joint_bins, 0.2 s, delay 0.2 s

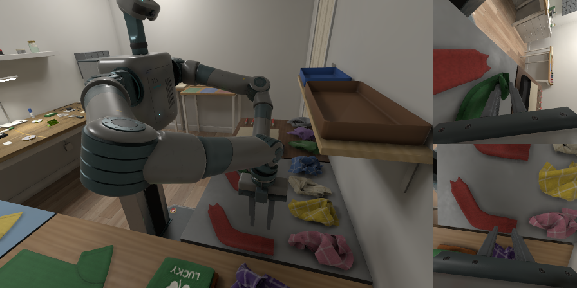R joints 91 51 -110 107 -95 71 -32, 569 -300 859, 0 1 -100, 100 -1 0, 38. L joints 80 4 -124 86 -75 104 -65, 426 152 794, -42 69 -59, -31 50 81, 23. Torso joints 722. Camera 591 -769 1377, -27 85 -46, 96 28 -5

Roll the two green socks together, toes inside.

128 128 128 128 128 128 128 76 129 127 129 126 130 130 127 46 128
